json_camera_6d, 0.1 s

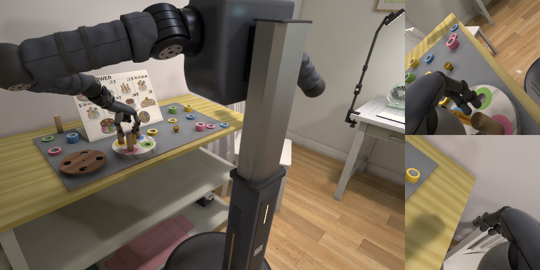R 254 -328 1314, -4 89 45, -64 -37 67, 96, tips 15 -12 123, 21 106 124, 4 106 125, -13 107 122, -28 104 102. L -285 -11 958, -1 89 45, -78 28 -56, 31, tips 14 -24 124, 25 -70 126, 5 -69 126, -10 -41 57, -22 -41 53. Base. Camera 550, 4 -89 -45
{"right": {"position": [0.254, -0.328, 1.314], "rotation": [-0.768, 0.259, -0.585, -0.639, -0.372, 0.674], "gripper": 0.096, "thumb": [0.015, -0.012, 0.123], "index": [0.021, 0.106, 0.124], "middle": [0.004, 0.106, 0.125], "ring": [-0.013, 0.107, 0.122], "little": [-0.028, 0.104, 0.102]}, "left": {"position": [-0.285, -0.011, 0.958], "rotation": [0.625, 0.359, -0.693, -0.780, 0.276, -0.561], "gripper": 0.031, "thumb": [0.014, -0.024, 0.124], "index": [0.025, -0.070, 0.126], "middle": [0.005, -0.069, 0.126], "ring": [-0.010, -0.041, 0.057], "little": [-0.022, -0.041, 0.053]}, "base": [0.000, 0.000, 0.000]}

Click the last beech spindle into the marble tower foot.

{"right": {"position": [0.254, -0.328, 1.314], "rotation": [-0.768, 0.259, -0.585, -0.639, -0.372, 0.674], "gripper": 0.096, "thumb": [0.015, -0.012, 0.123], "index": [0.021, 0.106, 0.124], "middle": [0.004, 0.106, 0.125], "ring": [-0.013, 0.107, 0.122], "little": [-0.028, 0.104, 0.102]}, "left": {"position": [-0.285, -0.031, 0.949], "rotation": [0.625, 0.358, -0.693, -0.780, 0.276, -0.561], "gripper": 0.034, "thumb": [0.015, -0.021, 0.124], "index": [0.024, -0.072, 0.126], "middle": [0.005, -0.072, 0.126], "ring": [-0.010, -0.041, 0.061], "little": [-0.022, -0.040, 0.056]}, "base": [0.000, 0.000, 0.000]}
